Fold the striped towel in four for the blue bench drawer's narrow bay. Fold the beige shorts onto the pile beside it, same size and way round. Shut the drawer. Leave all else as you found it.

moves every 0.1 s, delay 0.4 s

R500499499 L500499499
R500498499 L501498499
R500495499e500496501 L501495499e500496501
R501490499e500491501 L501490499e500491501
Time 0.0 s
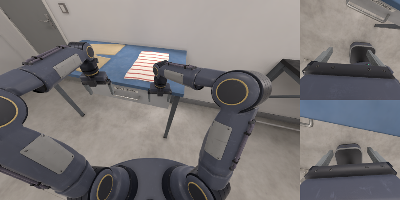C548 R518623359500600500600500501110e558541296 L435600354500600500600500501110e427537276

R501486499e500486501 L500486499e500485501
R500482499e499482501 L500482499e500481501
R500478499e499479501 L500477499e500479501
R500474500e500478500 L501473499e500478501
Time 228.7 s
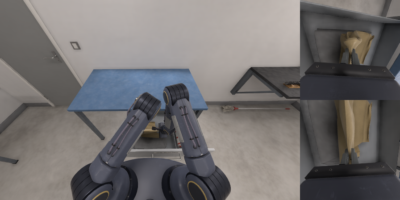C548 R521709344474591532499467594007e531578327 L480710344500594533499467594008e502580313

R500511490496500499500 L500511490496500500500e496508507
R500510491496500500500 L499510490496500499500e495507507
R500509493497499500500 L499509492497500499500e494507507
R501508494498499500500 L500508494497500500500
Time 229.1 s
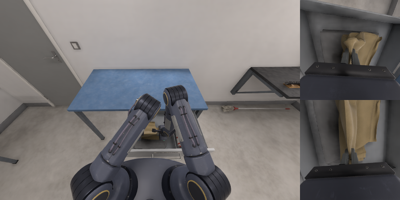C548 R521715340474593527499472596007e531582329 L480715340499596528499472596008e501584316

R501507493498500500500 L500507494
R500506494497500500500 L500506495498500500500
R500506495 L500505495498500500500
R500505496498500500500 L499505496497500500500
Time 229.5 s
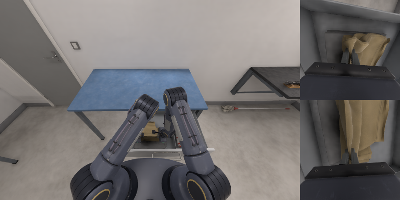C548 R521719337474594522499477597007e533586331 L480719337500597523499477597008e499586318

hold
hold
hold
R501499497498500499500 L500499497499500500500
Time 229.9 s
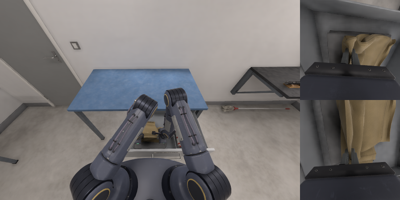C548 R521721335474595519499480598007e534588332 L480722335500598520499480598008e498588320

R501499496497500499500 L500498496497500500500
R500498495497500500500 L499498495496500500500
R500498494496500500500 L499499495496500500500
R500499493495500500500 L500499493496500500500
R501499493494500500500 L500499493495499500500
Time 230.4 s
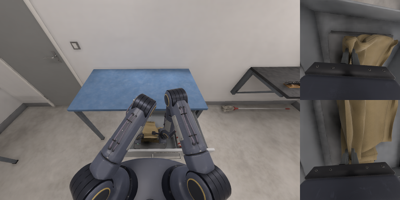C548 R521721335474595517499482598007e535588332 L480722334500598518499482598008e496587321

R500499493494500500500 L500499493494499500500
R500499493494500500507 L500499494493500500514
R500501493492500500500 L500500493492500500506
R500501495490500500519 L500500495491500500518
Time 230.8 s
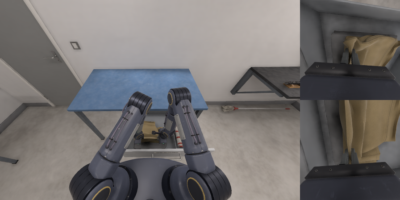C548 R521721333474596511499488599007e541587333 L480722332500599512499488599008e491586323

R500500495489500500500 L500501494489500500500
R500499494487500500516 L500500493486500499532
R500499492485499499500 L500499492484500499500
R500499491484500500514 L500499492484500500528e452516512
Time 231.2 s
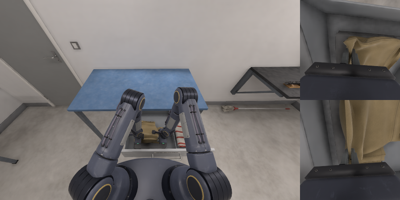C548 R521721330474597501499499600017e553588335 L481722330500600502499498600008e480585328

R500499490483500500500 L500498491484500500500e460519509
R500498491483500500512 L500498491483500500512e468520507
R499497492483500500500 L500497492483500499500
R500496493483500500504 L500497492483500499504
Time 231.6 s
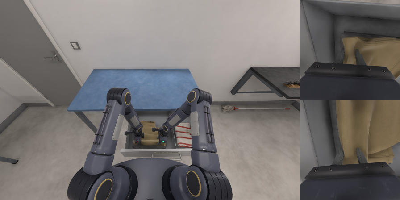C548 R521721328475595482499518598047e571596335 L480722327500598481499519598047e460589334

R500497494486500500500 L500497494486500500500
R500498496490500500500 L500498496489500500500
R500499497493500500500 L500498498493500500500
R499499499496500500500 L500499499496500500500
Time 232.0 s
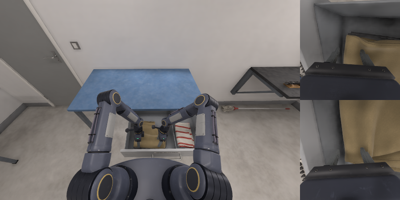C548 R521720324474588460499542591070e579605334 L480721324500591458499542591070e449597336

hold
hold
hold
hold
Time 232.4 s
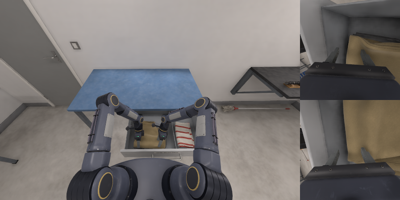C548 R521720323474581448499554584070e579609334 L480720323500584446499554584070e448602337

hold
hold
L499500500
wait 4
R500493502501500499500 L501493501501500500500
R500486504502500499500 L502487504502500500500
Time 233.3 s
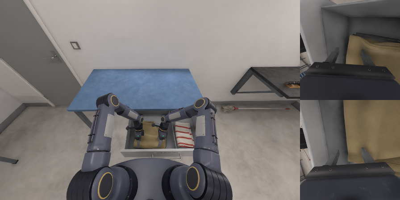C548 R521720323474581447499554584070e579609334 L480720323500584445499555584070e448602337

R500481506 L501483506503500500500
R501480507502499500500 L500482506
R501479507503499499500 L499480507502500500500
R501478508503499499500 L498478508503500500500
R501477510505499498500 L496477509506500500500
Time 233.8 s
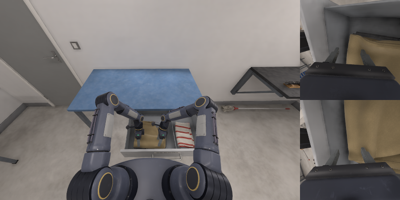C548 R521715325475582449499553585070e579605334 L481716325500585448499552585070e448598336

R503475511508499497500 L494475511508500500500e490472490
R504473513510498496500 L490473512509500500500
R505471514510498495500 L488471514509500500500
R506470515509498495500 L486469514510500500500
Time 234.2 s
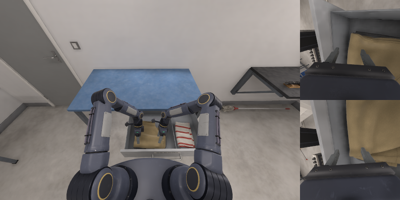C548 R522706329477585453499548588070e579596332 L480707328500588452499548588070e447588333

R508470515509498496500 L485469514510500500500
R508473514510498496500 L484470514509500500500
R508476512509499496493 L484473513509500500495
R509478511509499496500 L483474513509500500500
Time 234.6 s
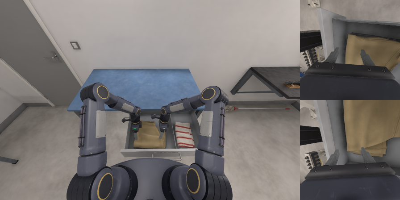C548 R524694335484592465499536593070e577581328 L475696334501594465499535594070e442575327

R510480509509499496485e501481487 L483475512509500501490
R510482509509499496500 L482476512508500501500
R511482509508500496491 L481477511508500500492
R512484509508500496500 L478479511508500500500
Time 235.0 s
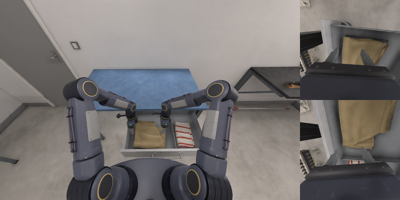C548 R528684341490597477499523597070e576570322 L469684340501597477499523597070e437563319

R512486508508499497492 L477480510509500500495e485486480
R513487508509499497500 L477480510509500500500e484487480
R513488506508500497500 L478482509508500500500
R508493503505500498500 L486489506
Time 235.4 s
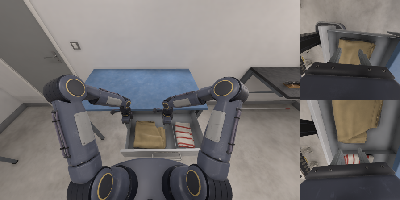C548 R532677345496599489499511599048e576562316 L461675345500599489499511599055e433555310

R503498501502500499500 L495496502
L500499500
R500499499
hold
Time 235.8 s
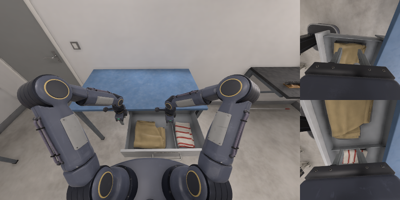C548 R537673348499600500499500600040e577557312 L452668350501600500499500600050e427551303

hold
hold
L501499499
hold
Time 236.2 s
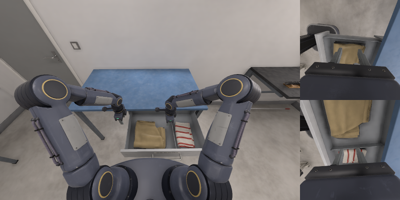C548 R537673348500600500499500600040e576556312 L452668350500600499499501600050e427551303

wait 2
B497500500
B487501500
L500499498501500500500 B474503500
R499498496 B460505500
B449506500
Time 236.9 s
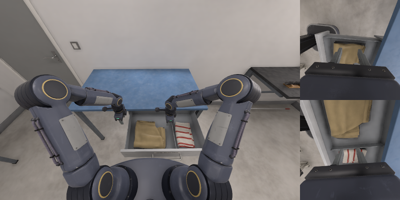C548 R537673348500600500499500600040e576556311 L452668349500600499499501600050e427551303

B442507500
B438507500
B439507500
B441507500
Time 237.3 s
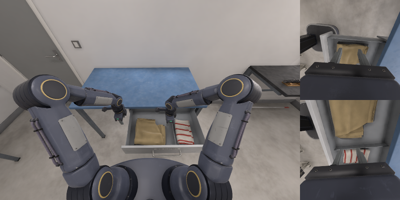C548 R537673347500600500499500600040e576556307 L452668349500600500499500600050e427550299

B446507500
B455505500
B468504500
B480502500
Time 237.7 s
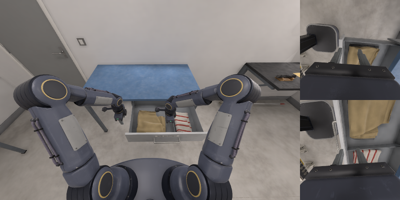C548 R537673348500600500499500600040e576557309 L452668350500600500499500600050e427551300

hold
hold
hold
hold
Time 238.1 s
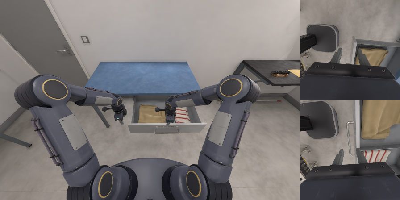C548 R537673349500600500499500600040e576557312 L452668350500600500499500600050e427551304

hold
hold
hold
R501504498505500500500
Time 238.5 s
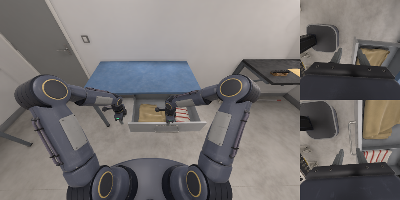C548 R537673348500600500499500600040e576557311 L452668349500600500499500600050e427551303

R502509496510500500500
R502512495511500500500
R501513496512500500500
R502514497512500500500
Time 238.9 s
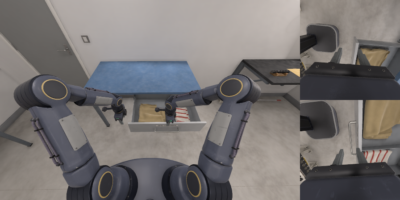C548 R537673348500600501499499600040e576556311 L452668349500600500499500600050e427551303

R501512496511500500500
R500507496e457493498
R500502497e463494496
Re471496496
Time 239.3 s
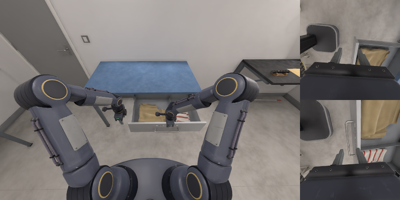C548 R538678347500598518499482598040e566553311 L452668349500600500499500600050e427551303

Re477498496
Re482499497
Re487500498
hold
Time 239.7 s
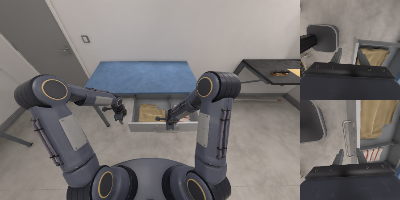C548 R538681346500597525499475597040e551550309 L452668350500600500499500600050e428551303

R500499500e492500499
Re491500499
hold
Re495501500
